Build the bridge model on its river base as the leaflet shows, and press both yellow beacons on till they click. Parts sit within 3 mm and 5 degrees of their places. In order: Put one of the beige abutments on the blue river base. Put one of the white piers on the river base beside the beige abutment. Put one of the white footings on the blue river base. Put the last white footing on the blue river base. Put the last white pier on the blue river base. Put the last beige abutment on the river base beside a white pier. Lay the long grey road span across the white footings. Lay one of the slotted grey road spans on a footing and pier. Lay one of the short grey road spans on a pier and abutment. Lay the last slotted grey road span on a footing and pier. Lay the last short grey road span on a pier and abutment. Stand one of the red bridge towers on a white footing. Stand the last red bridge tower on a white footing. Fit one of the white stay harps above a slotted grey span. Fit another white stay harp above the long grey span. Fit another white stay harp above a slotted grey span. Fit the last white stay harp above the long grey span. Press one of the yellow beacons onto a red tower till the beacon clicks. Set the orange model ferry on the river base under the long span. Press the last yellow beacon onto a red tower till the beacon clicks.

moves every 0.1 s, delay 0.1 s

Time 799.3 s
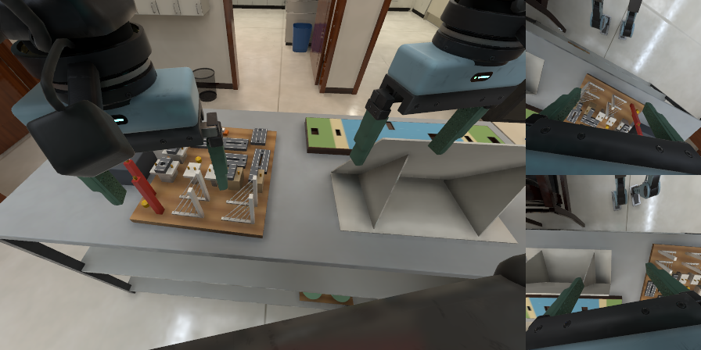C550 R544546302500600501402500482110e614485268 L472547287500600501402500482110e397507271 E490550

hold
R500497500 L500497500e502505504
R500490499e499489497 L500490499e503510508
R500481499501500500500e499480494 L500482499501500500500e505507509
R500475499e499475493 L500475500e507501507
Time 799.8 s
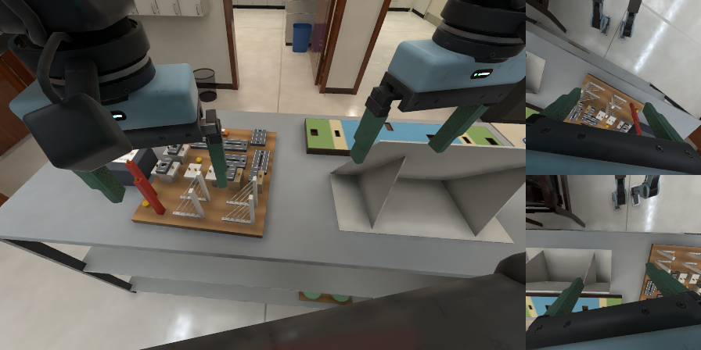C550 R544545303500600501402500482110e614485269 L471546287500600501402501482110e397512274 E490550

R500473499501500500500e498474493 L501472499e508495505
R500476500e498475494 L500477499e506492502
R500479500e498476495 L500480500501500501500e505490499
R500481500e498476495 L500481500e505489498
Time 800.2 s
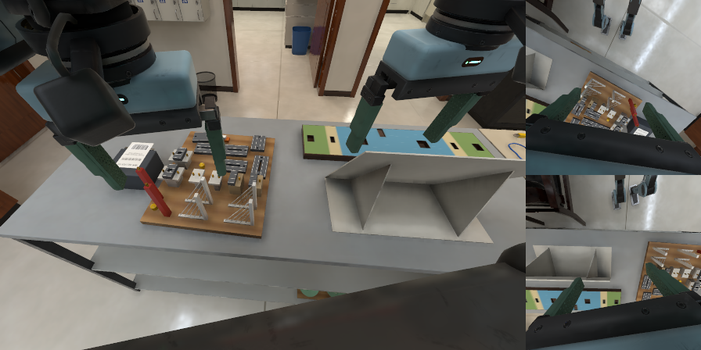C550 R543544307500600503402500482110e612485270 L471546291500600502402501482110e399521280 E490550

R500482500e497476496 L500482500500500500500e504490497
R500484501e497476496 L500484500e504492495
R500490502499500500500e495477498 L500490501499500500500e503494494
R500498502e496487501 L500498502498500500500e503503497
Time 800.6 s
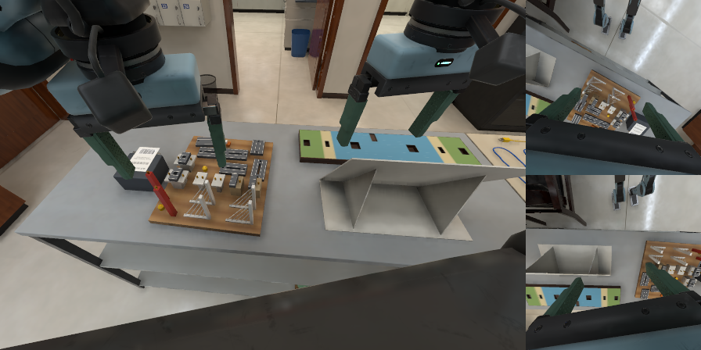C550 R542548313500600502402500482110e609485274 L469549298500600502402500482110e400528285 E490550

R500503501499500500500 L500503502e502507501
L500503501
hold
hold
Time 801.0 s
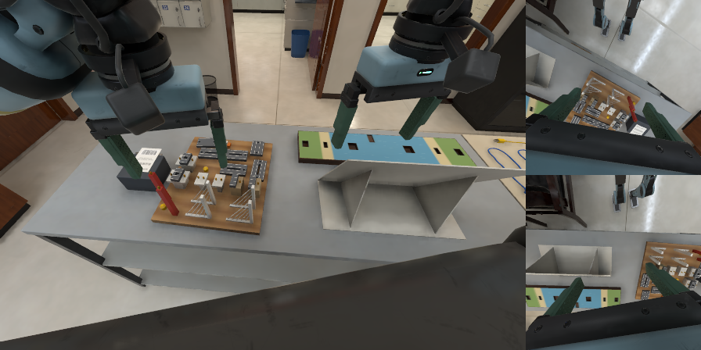C550 R542551315500600501402500481110e608484277 L469552300500600500402500482110e401531286 E490550

E501500
E512500
E535499
E565498
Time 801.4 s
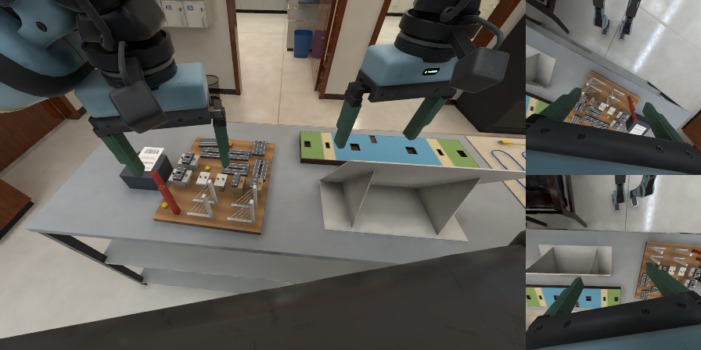C550 R544550314500600501401500484110e609484274 L471552301500600501401500484110e402531289 E491550

E597498
E623497
E643497
E654496
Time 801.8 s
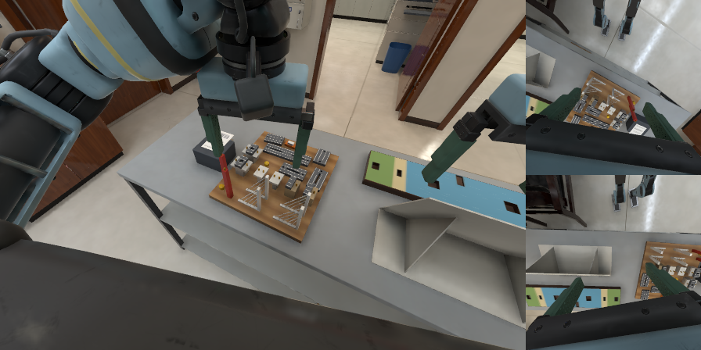C549 R574551288500600501404500526110e617484224 L502552306500600501404500526110e435531324 E516549

E656496
E650496
E634497
E610497
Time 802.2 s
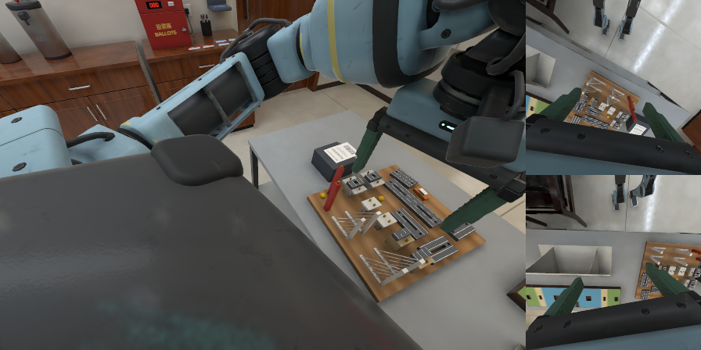C548 R593551228501600500441500581110e587485152 L548552288501600500441500581110e507531343 E555548

E580498
E547499
hold
hold
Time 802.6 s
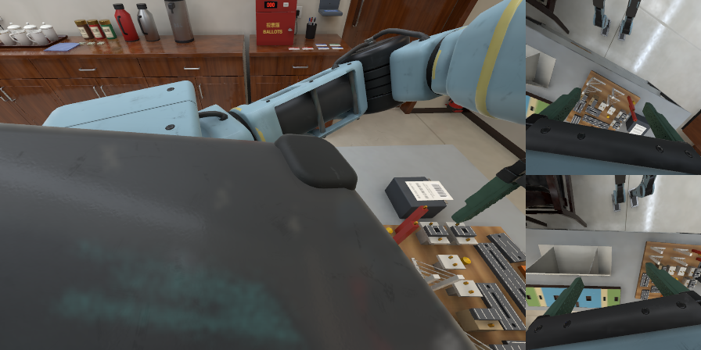C548 R587551197501600500472500596110e555485127 L564552268501600500472500596110e544531334 E574548

hold
hold
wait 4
B500502500
B501504500
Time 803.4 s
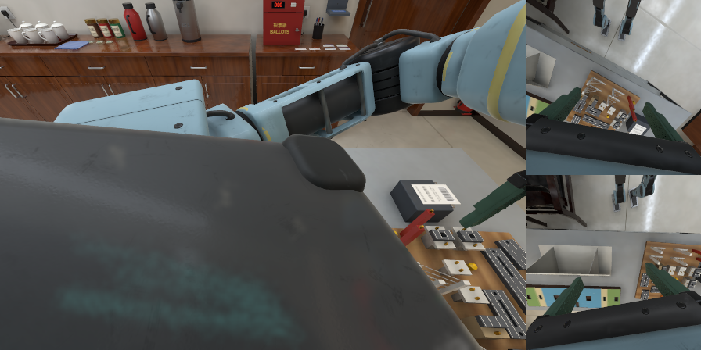C548 R586551195501600500473500596110e553485126 L565552267501600500473500596110e546531333 E575548

B501505499
B501506499
B501507499
B501508499
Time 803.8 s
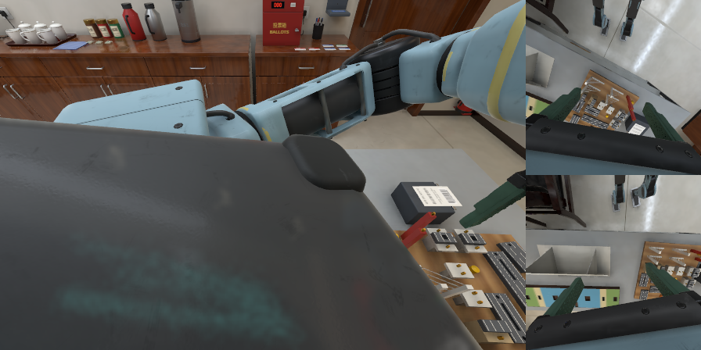C548 R586551195501600500473500596110e553485126 L565552267501600500473500596110e546531333 E575548

B501510499
B502511499
B502512499
B502514499
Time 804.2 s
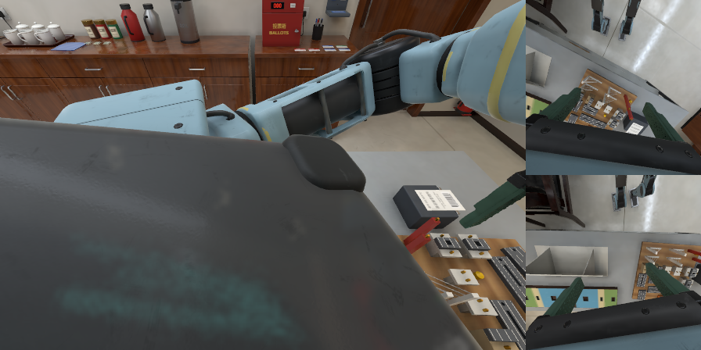C548 R586551195501600500473500596110e554485125 L565552267501600500473500596110e546531333 E575548

B503515498
B503516498
B503517498
B503519498
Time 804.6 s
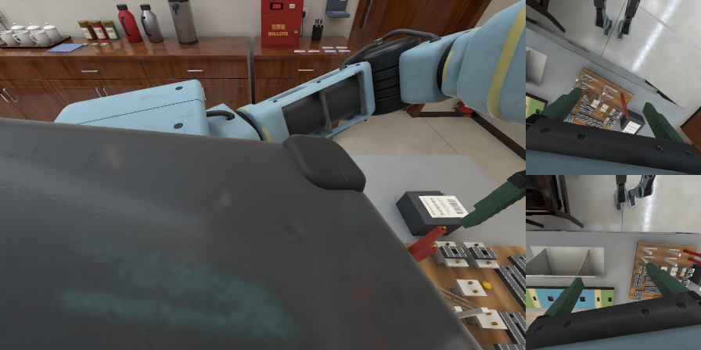C548 R586551195501600500473500596110e553485125 L565552267501600500473500596110e546531333 E575548

B503520498
B503521498
B503522498
B504523498
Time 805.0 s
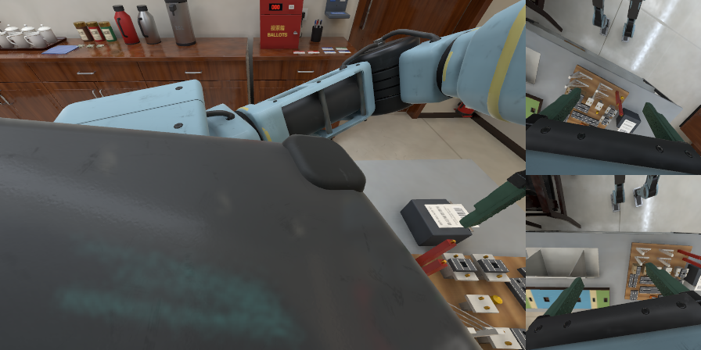C548 R586551195501600500473500596110e554485125 L565552267501600500473500596110e546531332 E575548

B504524497
B504525497
B504526497
B505528497
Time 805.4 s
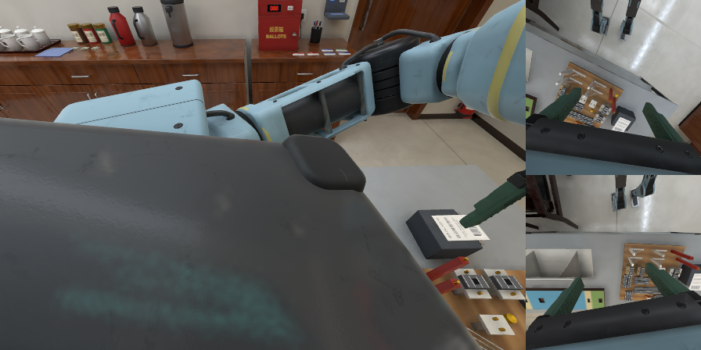C548 R586551195501600500473500596110e554485125 L565552267501600500473500596110e546531332 E575548

B505529497
B505529497
B505530497
B505531497
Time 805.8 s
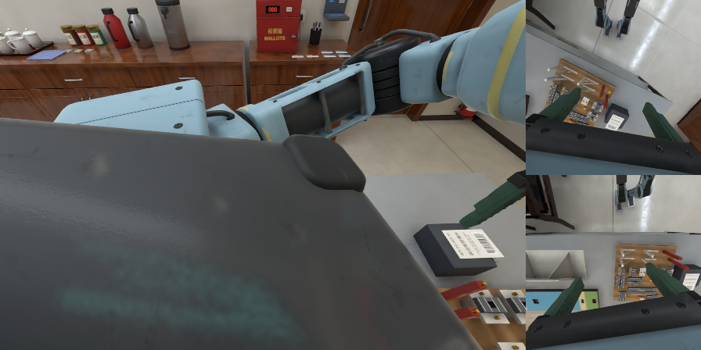C548 R586551195501600500473500596110e554485124 L565552267501600500473500596110e546531332 E575548

B505532497
B505532496
B505533496
B506534496
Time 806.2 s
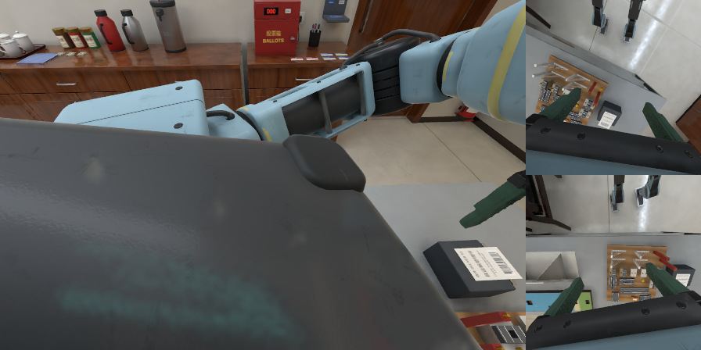C548 R586551195501600500473500596110e554485124 L565552267501600500473500596110e546531332 E575548

B506535496
B506536496
B506536497
B506537497
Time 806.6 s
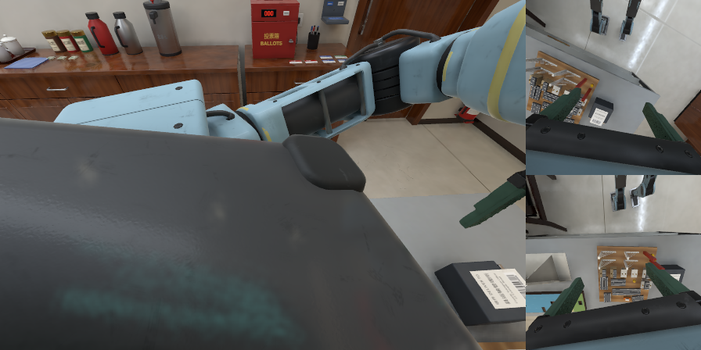C548 R586551195501600500473500596110e554485124 L565552267501600500473500596110e546531331 E575548

B506538496
B506538495
B506538496
B506539496
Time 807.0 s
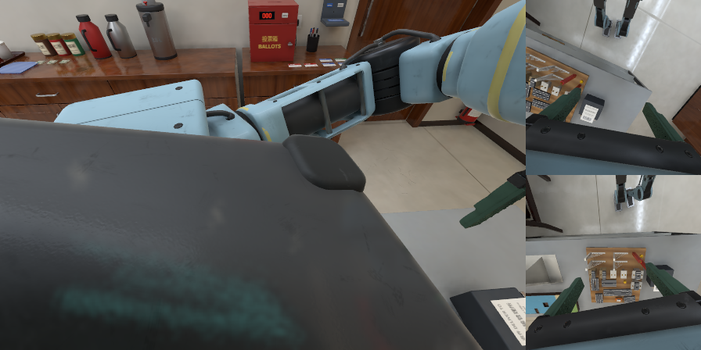C548 R586551195501600500473500596110e554485124 L565552267501600500473500596110e546531331 E575548

B507539496
B507539496
B506540496
B506540495
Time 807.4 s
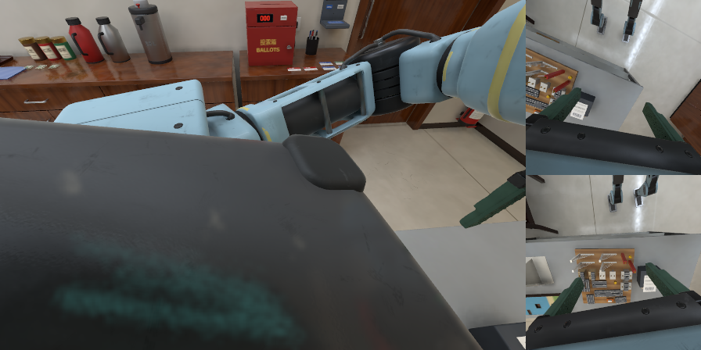C548 R586551195501600500473500596110e554485124 L565552267501600500473500596110e546531331 E575548

B507540495
B507540496
B507541496
B507541496
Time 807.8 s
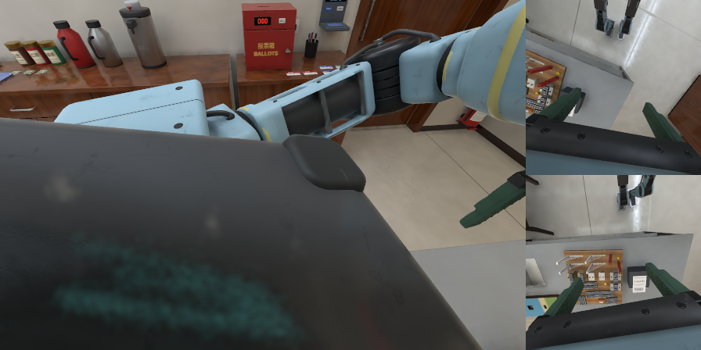C548 R586551195501600500473500596110e554485124 L565552267501600500473500596110e546531331 E575548

B506541496
R500500500 B506541496
B507540495
B507540495
